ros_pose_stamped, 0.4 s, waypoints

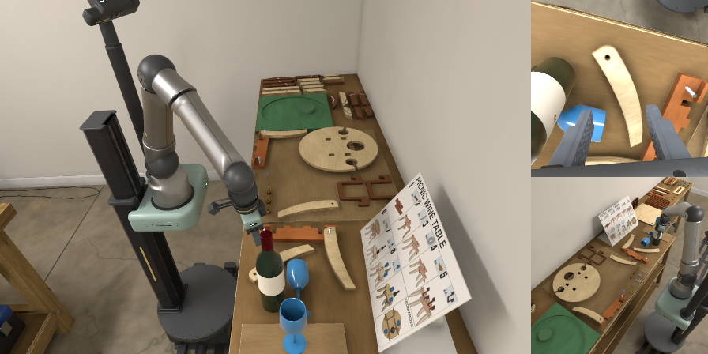R 385 -299 185, 8 8 -99, -32 95 5, 50. Base. Camera 501 -976 929, -8 78 -62, 100 4 -8
pose: {position: {x: 0.3850, y: -0.2993, z: 0.1848}, orientation: {x: -0.162, y: 0.985, z: 0.033, w: 0.045}}
gripper: {position: 0.0501}
base: {forward: 0.0000, left: 0.0000, turn_left: 0.000}

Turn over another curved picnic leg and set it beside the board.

pose: {position: {x: 0.3861, y: -0.2992, z: 0.0266}, orientation: {x: -0.353, y: 0.936, z: -0.001, w: 0.001}}
base: {forward: 0.0000, left: 0.0001, turn_left: 0.000}
